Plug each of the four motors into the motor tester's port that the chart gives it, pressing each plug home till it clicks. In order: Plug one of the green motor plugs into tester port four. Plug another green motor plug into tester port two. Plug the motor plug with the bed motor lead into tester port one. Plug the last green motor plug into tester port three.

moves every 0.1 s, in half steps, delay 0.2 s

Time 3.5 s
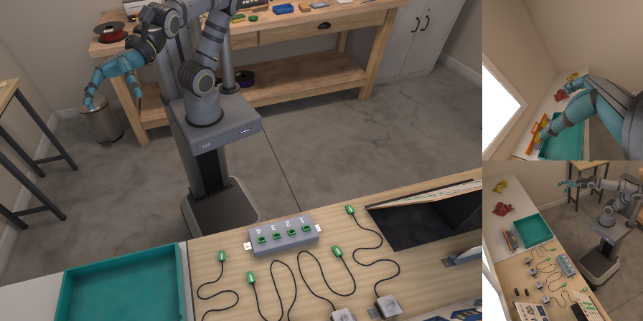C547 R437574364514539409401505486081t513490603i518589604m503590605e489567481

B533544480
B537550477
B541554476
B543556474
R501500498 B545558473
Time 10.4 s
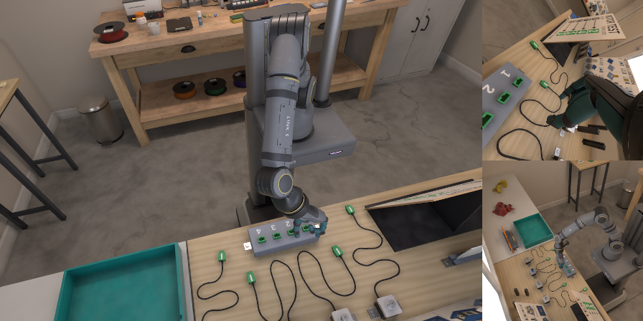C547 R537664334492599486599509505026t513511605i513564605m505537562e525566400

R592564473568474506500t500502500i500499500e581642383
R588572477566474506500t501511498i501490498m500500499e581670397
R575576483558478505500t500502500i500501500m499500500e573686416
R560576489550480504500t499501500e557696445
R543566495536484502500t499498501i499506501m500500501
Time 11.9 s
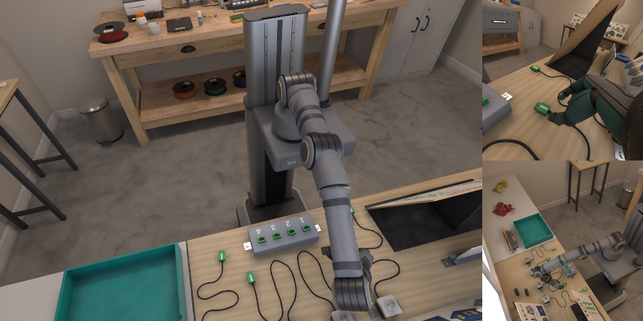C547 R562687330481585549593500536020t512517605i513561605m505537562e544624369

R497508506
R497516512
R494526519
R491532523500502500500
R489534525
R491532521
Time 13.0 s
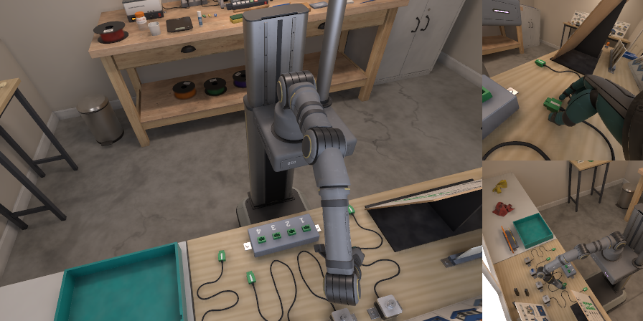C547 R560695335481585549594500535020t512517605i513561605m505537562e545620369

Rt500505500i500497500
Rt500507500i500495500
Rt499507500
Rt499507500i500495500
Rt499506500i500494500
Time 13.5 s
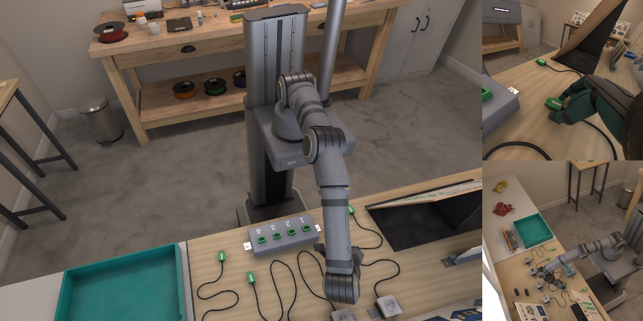C547 R560695335481585549594500535015t514520605i513560606m505537562e545619369

Rt499506500i500494500
Rt498507499i500494500
Ri500494498
Rt500514495i502486495m500500498
Rt501522491i503479491m500500497
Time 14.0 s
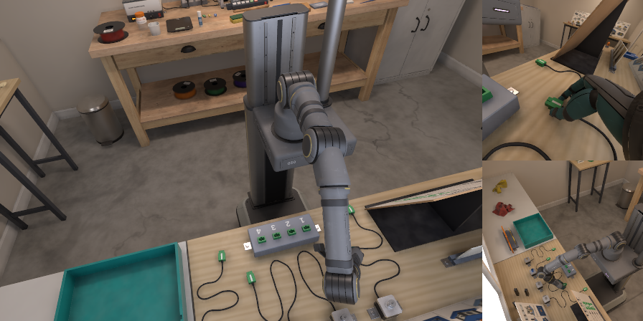C547 R560695335481585549594500535008t514525606i513556606m505537562e545619369

Rt501525490i504477491
Rm500500497
Rt501524490m500500497
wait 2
R498490502498500500500m500500497
R494476503492500497500
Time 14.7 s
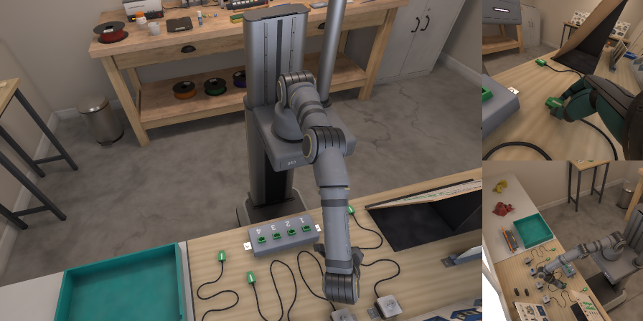C547 R560695335481585549594500535006t514527605i513554605m506537558e545619369

R483450504481500494500
R473430507467502490500t501516494i503483494m500500498
R456414511452504484500t500510497i502489497
R441410517440506480500t500513496i502486496m500501498e460326565
R425418523432506477500t501516495i502484495
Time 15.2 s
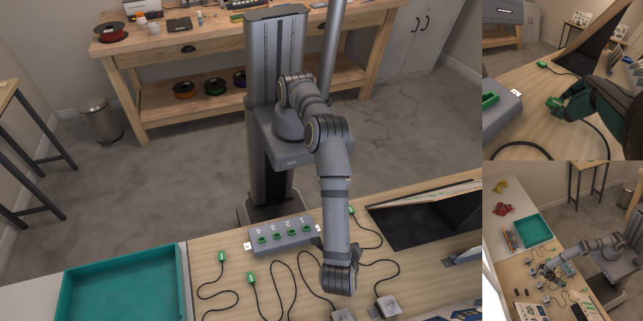C547 R559690336484589542594500535006t514527605i513555605m506537555e545608370

R412428525428506477500t501519494i502482494
R402444526426506477500t502521492i503480492
R396456527426506477500t502523491i504478491
R392468527426506477500i504477491
R390478528426506477500t501517494i503483494
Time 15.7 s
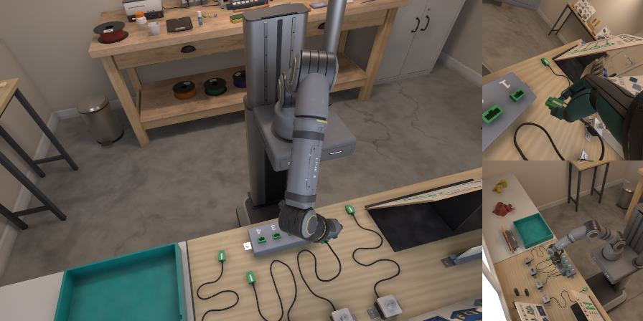C547 R545674338499600498595501530007t514527605i513554605m506538553e535577385

R390488526426506477500t500511497i500489497
R390498526426504477500t502511497
R392512525426504477500
R396526523428504477500
R411540521436506480500
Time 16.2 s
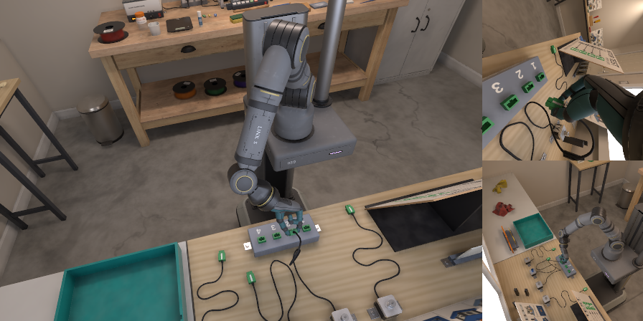C547 R524670342514585450597499526008t513526605i513555606m506538553e521569398

R427548517448506483500
R450548512463504489500
R469542508476502495500
R485528504
hold
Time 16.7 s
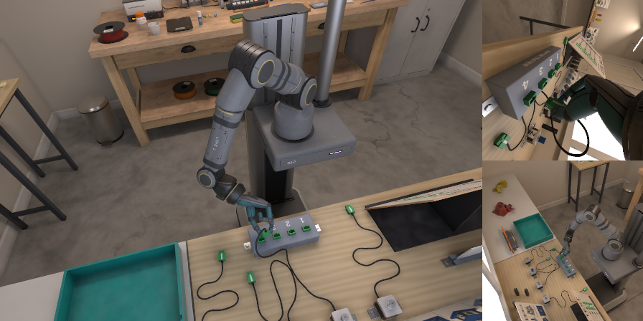C547 R507676345522555420597496523008t514526605i512555606m506538553e503580396

R500506500498500500500
hold
R500500500
hold
hold
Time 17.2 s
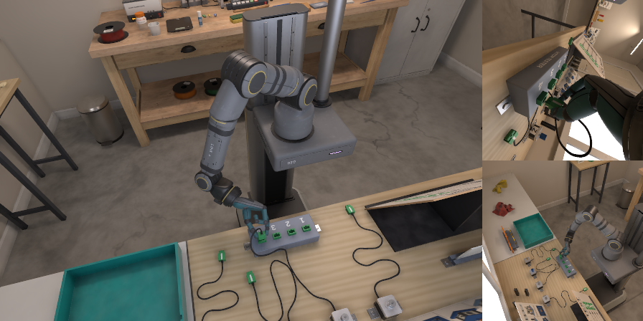C547 R505679345522550417597496523008t514526605i512555606m506538553e499584395

R498500498
R496502498502498498500
R496504498502498496500
R498506500
R500508500501500494500
R500510500501502494500
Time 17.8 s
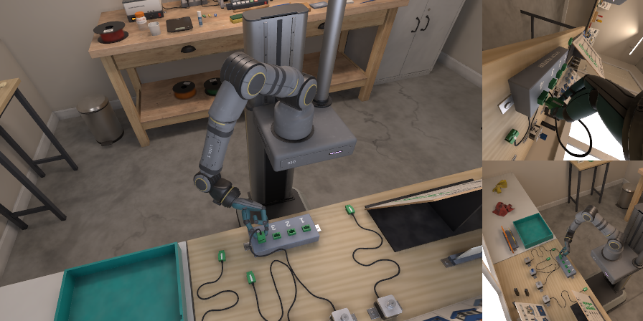C547 R504680345523551417597495524008t514526605i512555606m506538553e499585395

R498510500499504492500
R498510500499504492500
R498510500497504490500t501513496i502487496
R498510500499502492500t502515495i503485495
Rt502517494i503483494
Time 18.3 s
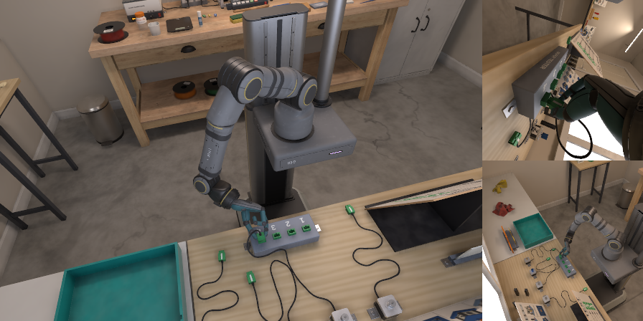C547 R504681345524549416597491523007t513526605i512555606m506538553e497587395

Rt503519493i503481493
Rt504521492i504478491
R500504500500500500500t505522491i505476490
hold
Ri504477491
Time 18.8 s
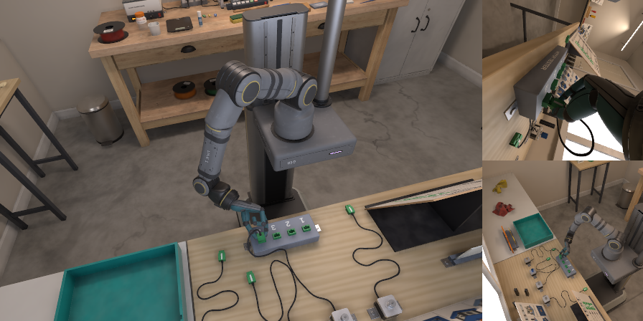C547 R504682345525548416597488522006t512527604i513555605m506538553e496589394

hold
Rt505525489i505474489
R496508500t506526488i502470485
R496512500i501469485
R496514500i505471486
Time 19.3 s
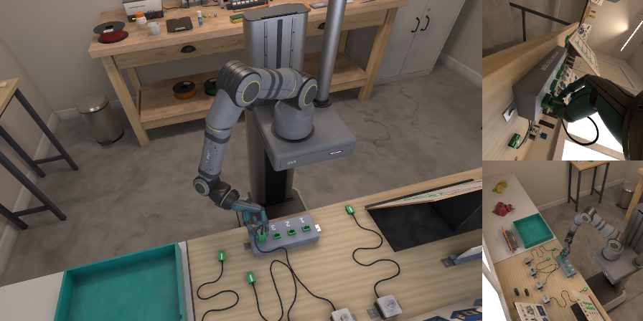C547 R504682346526548416597487522005t512529604i515555606m506538553e496590394

R496516500t508527488
R494518499
R494520497
R492524497t505527487
R492526497502502502500
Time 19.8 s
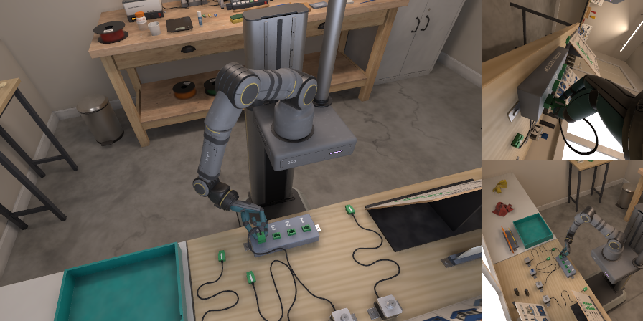C547 R504683346526547416597487523005t510529604i512556606m506538553e495591394

R495524495
R495520493
R495514493
hold
hold
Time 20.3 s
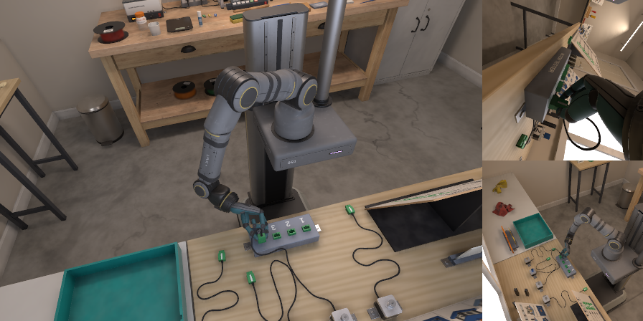C547 R504685346526547416597487522003t505532602i512558606m506538553e494593394

R496506498t508518493i505474491
R500502498t503506498i502491498
R502500500501500506500t500499500i498500500
R506498503503500510500t499498500i496501500
R505494505500498512500t500498500i498501500
R505490507501500510500t501498500i499502499
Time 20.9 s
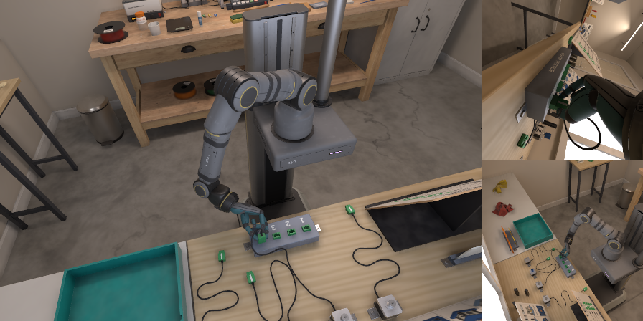C547 R503685346525548416597488522006t505531602i513560606m506538553e494592394

R506488513503498510500t502493500i499505499m500500502
R512484520508498513500t505488501i500504499m500499505
R529476528518498516500t507487502i501500500m500498506
R548468534530498518500t506493501m500499506
R576462540544498520500t503498501m500500505
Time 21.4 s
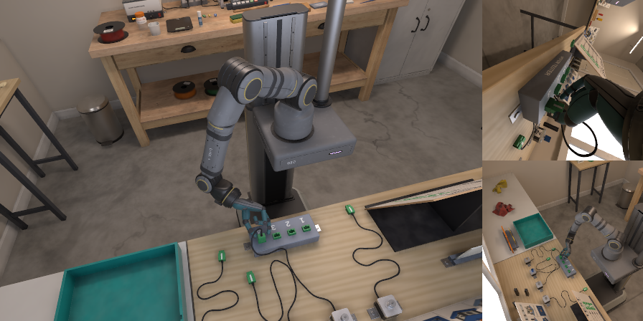C547 R505683348522552417597495523017t508521603i512564605m506537556e497587395

R597458542556496519500
R616460541566496518500
R626462536570498519500
R633466531572498519500t501500500m500500501
R638470527572498519500
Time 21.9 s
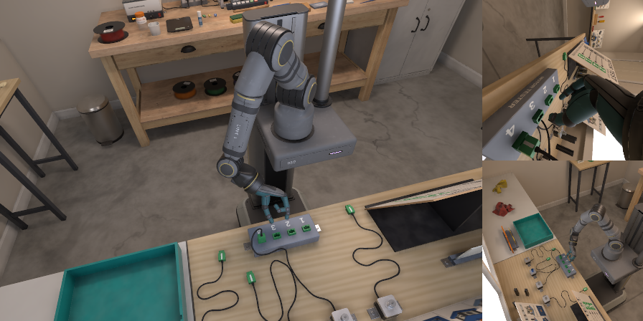C547 R521677357515578440597500524020t512517604i513562605m506536562e514570399

R638476521574498519500
R641480518574500519500
R640488509574500519500i500499500
R640498506572500517500
R633516499572500517500e554552420
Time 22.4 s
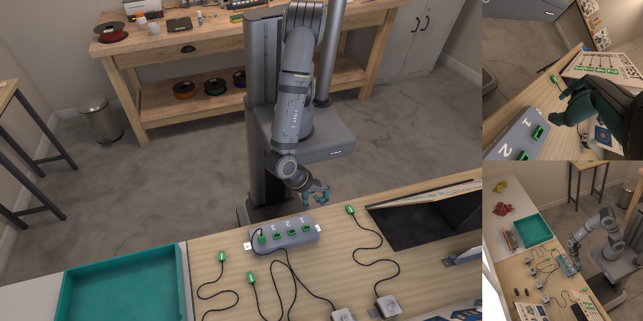C547 R548672363503599485597501526020t513517604i513562605m506536562e533562405

R624536495568500517500
R602556493561500516500
R577568494549500512500
R549566496533500508500
R527556497
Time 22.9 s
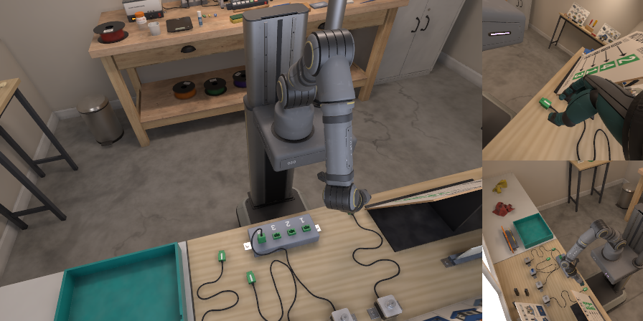C547 R573677364491594531596501527020t513517604i513561605m506536562e544572391

R510534499508502501500
hold
hold
hold
hold
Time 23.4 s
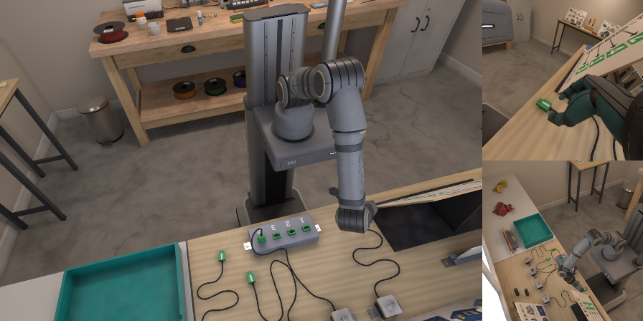C547 R577686364488590542596500527020t513517604i513561605m506536562e549583382

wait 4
R500508504504502500500
R501516508510504503500
R504528517514506504500
R505536521518508504500
R503540523
R499536522510504501500
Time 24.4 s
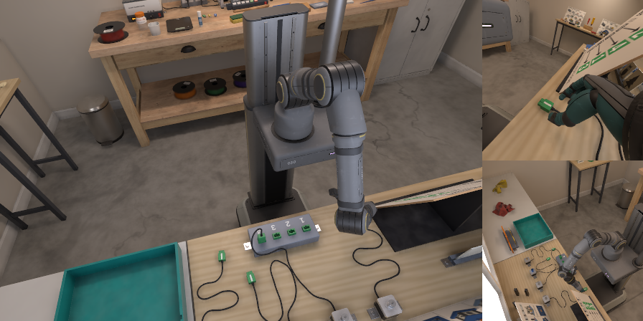C547 R578688365488588546597500525020t513517604i513561605m506536562e550585380

R498528518504502500500
R496522514
hold
hold
hold
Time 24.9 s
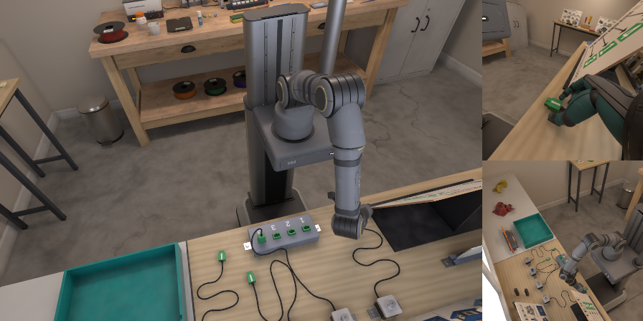C547 R578694369488585552598500522020t513517604i513561605m506536562e550590378

Rt499505500i499495500
hold
Ri500494500
Rt499505500i500493500
Rt500504500i501493500
Rt499505500i500493500
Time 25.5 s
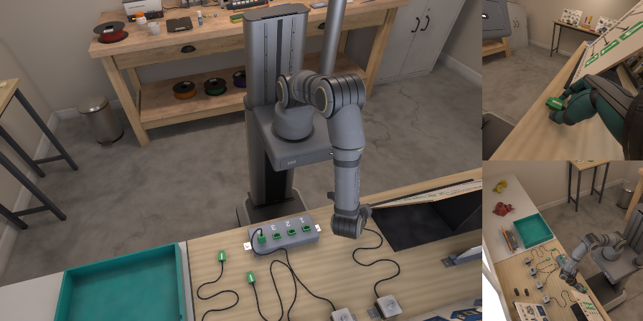C547 R578695370489585552598500522014t513520605i513558606m506536562e550590377

Rt500505500i501492500
Rt500505499i501492498
Rt501514496i502484494m500500498
Rt502522492i504477489m500500497
Rt502523491i504477489
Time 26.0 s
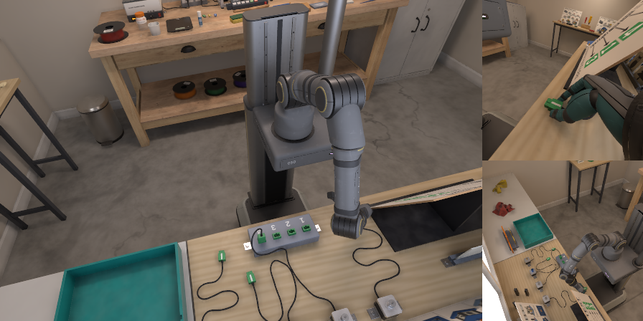C547 R578695370489585552598499522009t513523605i513553607m506536562e550590377

Rt502525490i505476489m500500497
Rt502524491m500500497
hold
hold
R496490500496500500500i504477490m500500497
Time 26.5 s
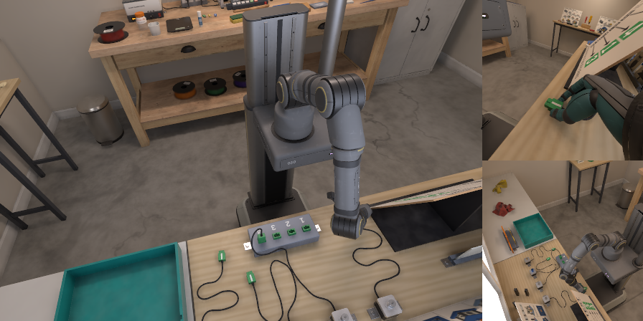C547 R578695370488585552598500522008t514524605i513551605m506537558e550590377

R494474499492500499500
R486450498480500496500t501521493i504479492
R476432495467500492500t500515496i501486495m500500498e467416552
R463418491451500486500t501512497i502488496
R449414488439502484500t501513496i502486495m500501498
R436420484432502481500
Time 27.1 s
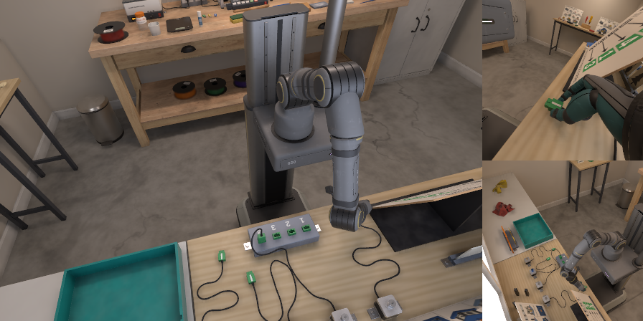C547 R576689369490589544598500522008t513524605i513552606m506537554e549583382

R424430480428500483500t502516495i502484494
R414444475426500481500t502519494i503482493
R407454472426500483500t502521493i503480492
R403466470424500480500t502523492i504478491
R399476469424500482500t503525491i505476490
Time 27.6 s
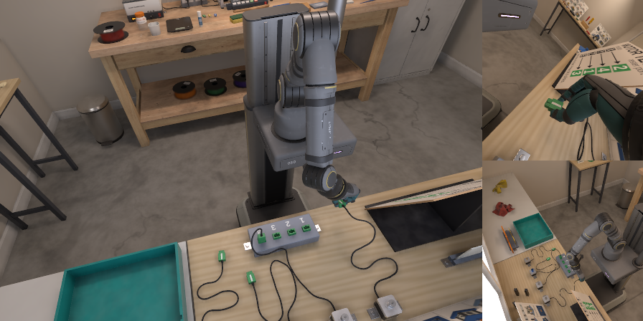C547 R564675365502600500598498522009t513523605i513551606m506538553e538564401

R397486467424500480500t502522493i504479492
R398496465424500482500t502520494i503482493
R398510465424500480500t502517495i503484494
R401526467426500483500t502515496i503486495
R413540473435502486500t501512497i502488496
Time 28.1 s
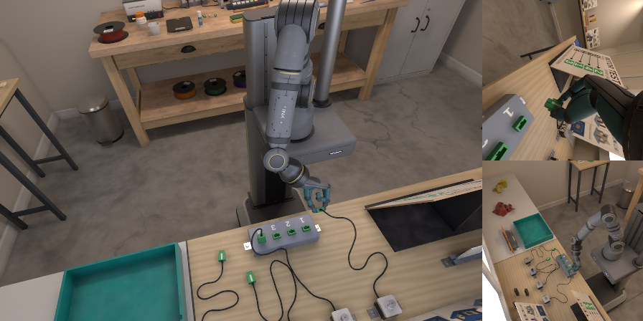C547 R545669357515586451597496523008t513524605i513551606m506538552e528561408

R428548477447502489500
R449548486463502493500t501513496
R469542490476500495500
R486528496
hold
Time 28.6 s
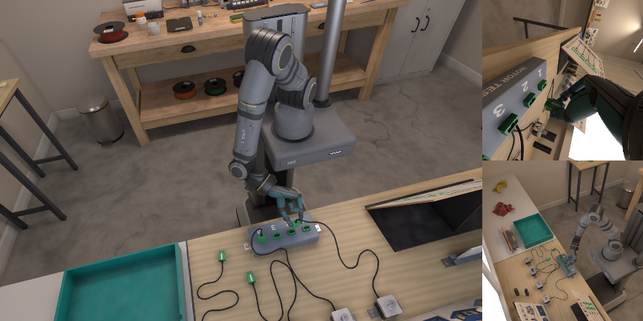C547 R529676351522556420597496524009t513523605i513552606m506538552e512574396

hold
hold
hold
R500502502500504498500
R502504502502506496500
R502506502503506494500
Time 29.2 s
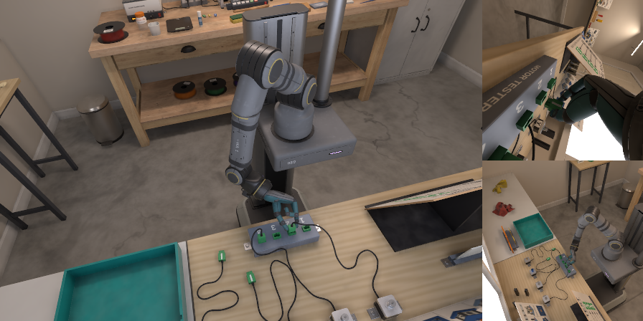C547 R527679350523552417597496524009t513523605i513552606m506538552e508578394

R502506500503504494500
R500508500
R500508500500500496500
R500508500500502496500
R498508500499504494500
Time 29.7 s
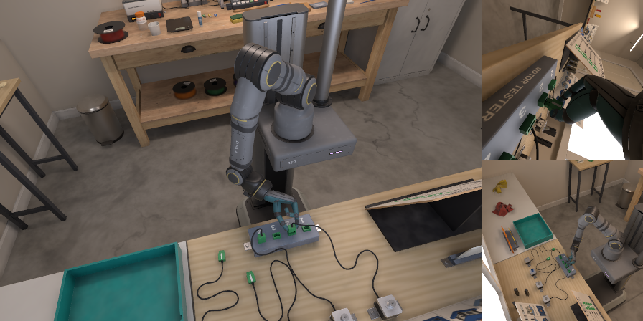C547 R527680351522552418598492521009t513523605i513552606m506538552e507579393

R498510500499504492500t502514496i502486495
R496512500497502490500t504515495i503483494
Rt505517495i504481493
Rt506519494i504478491
Rt507520494i504475490
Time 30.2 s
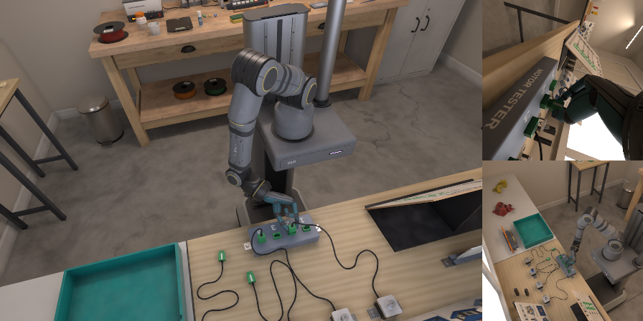C547 R527681351523550417597488520008t510525604i513553606m506538552e505582392

Rt507520492i502472487
Ri503473488
Rt508521492
R498502498502500500500
R498498498506498501500
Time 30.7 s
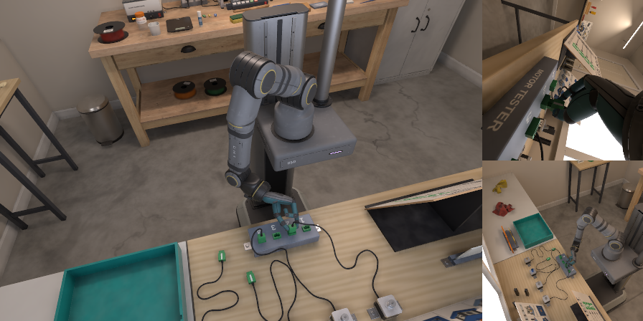C547 R527682351524549416597486520006t510527604i513554606m506538552e504583392

hold
R498500498504498499500
R498504498500502496500
R498510500499502494500
R498512500497502494500
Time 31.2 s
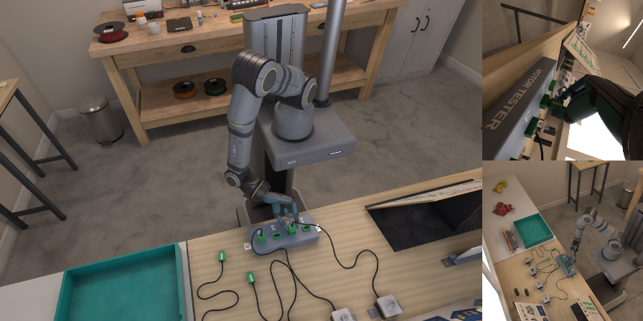C547 R527681351525551418597486520007t512526604i514553606m506538552e505582392

hold
hold
Rt508521492i504474489
hold
hold
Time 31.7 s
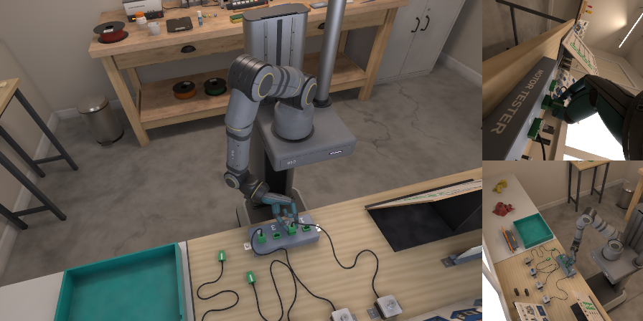C547 R527682351526548416596483520007t511526604i514553606m506538552e503585391

hold
R498508498502500502500t509526489i506469485
R498510498501500504500t510527488i507468484
R498514498
R496516498i507469485
R494520497
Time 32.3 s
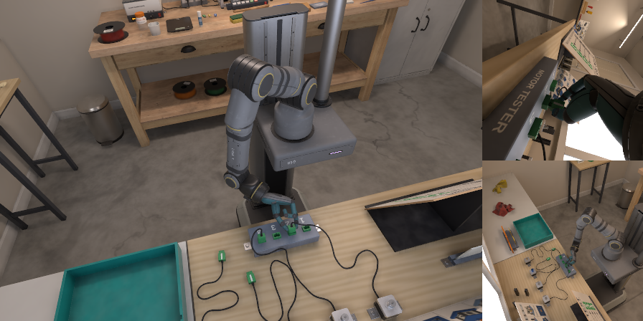C547 R527682351526549416597483520007t511526604i513553606m506538552e503585391

R494522497t505527488i507468484
R492526497
R492526497
R493522495
R493518491
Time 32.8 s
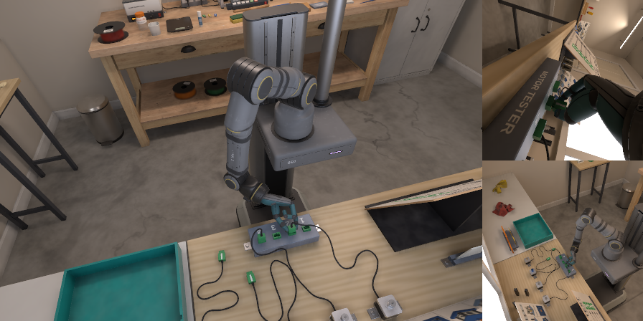C547 R527684351526548416596484521005t506528603i512555606m506538552e503586391

hold
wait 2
R497508496t505512496i503481494
R498502498t500499500i500499500
R500498498501500508500i500501500
R502494500500500512500t501498500
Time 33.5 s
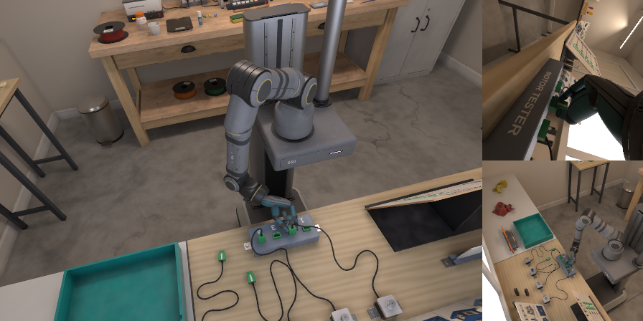C547 R527685351526549417596483520005t505530602i512556607m506538552e502588390

R502492502500498514500t501498500i500500499
R501490506500498512500t500497500i500501499
R500484512504496515500t503490501i500507499m500499504
R500472516510496517500t505490502i501506499m500499505
R504452519522496521500t506493502i501503500m499500506
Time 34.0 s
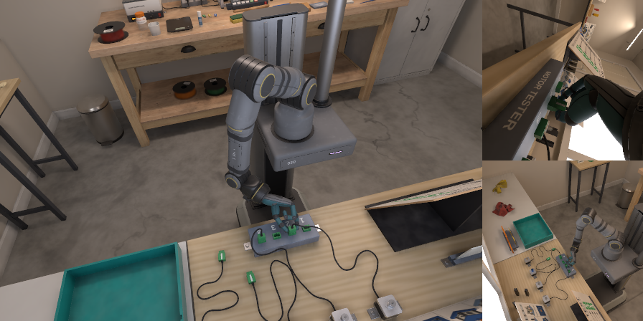C547 R527684351523551417597490521009t505527602i512559606m506538552e504584391

R512430520535496523500i501499500m499500505
R526410517552496521500t503499501i500498500m500500505
R539398513564496520500
R556394507572498519500m500500502
R568398505576500520500t501500500
